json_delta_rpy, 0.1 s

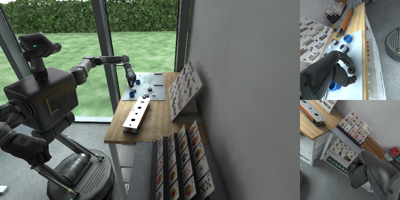R 342 -306 167, 0 0 -100, 94 33 0, 0, tips 21 44 80, 17 48 125, 6 43 74, -10 40 66, -22 39 59. L 259 569 22, 0 0 -100, -71 70 0, 40, tips 15 -20 124, 24 -75 125, 6 -74 125, -10 -40 66, -21 -39 59. Base. Camera 837 -506 654, -29 78 -55, 94 33 -3

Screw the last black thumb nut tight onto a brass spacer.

{"left": {"position": {"x": 0.0, "y": 0.5, "z": 0.2}, "grip": 0.33, "thumb": {"thumb_x": -0.1, "thumb_y": -6.2, "thumb_z": 0.0}, "index": {"index_x": 0.0, "index_y": 5.1, "index_z": 0.0}, "middle": {"middle_x": 0.0, "middle_y": 5.1, "middle_z": 0.0}}}
